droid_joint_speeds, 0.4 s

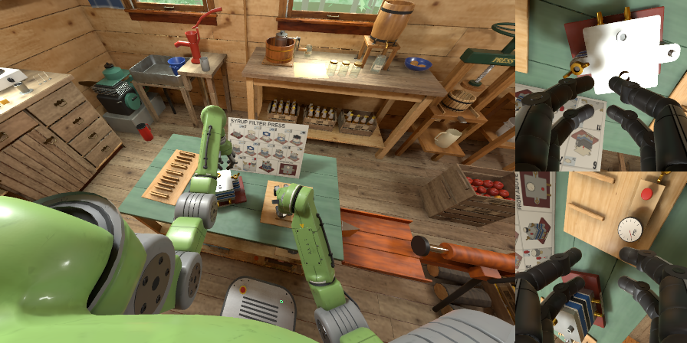R joints -31 -24 47 97 138 113 -28, 455 5 187, 42 17 -89, -83 -32 -45, 39, tips 19 -28 147, 18 27 146, -18 27 146, -18 -28 147. L joints 10 7 58 50 63 -151 -21, 554 283 220, 0 0 -100, -29 96 0, 14, tips 18 15 146, 18 -15 146, -18 -15 147, -18 15 147. Torso joints 803. Base. Camera 105 18 841, 58 14 -80, 24 -97 0

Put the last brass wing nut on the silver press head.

[-0.01, 0.00, 0.00, 0.00, -0.01, 0.00, 0.00, 0.69, 0.000, 0.000, 0.000, 0.000, 0.000, 0.000, 0.000, 0.000, 0.000, 0.000, 0.000, 0.000, 0.01, 0.00, 0.00, 0.00, 0.00, 0.00, -0.01, 0.89, 0.000, 0.000, 0.000, 0.000, 0.000, 0.000, 0.000, 0.000, 0.000, 0.000, 0.000, 0.000, 0.000, -0.001, -0.233, 0.071]
